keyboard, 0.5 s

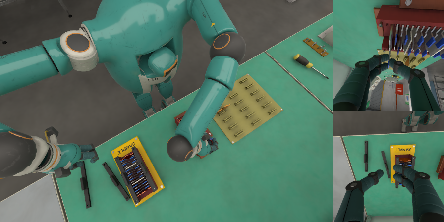R -266 478 22, 0 100 0, 85 0 53, 21, tips 0 -20 145, 12 18 147, -12 18 147. L 161 607 106, 58 78 23, -47 9 88, 0, tips 0 8 144, 12 -5 146, -12 -6 146. Base. Camera 713, -3 93 36, 100 3 0

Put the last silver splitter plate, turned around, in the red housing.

L> a1 f23 l1
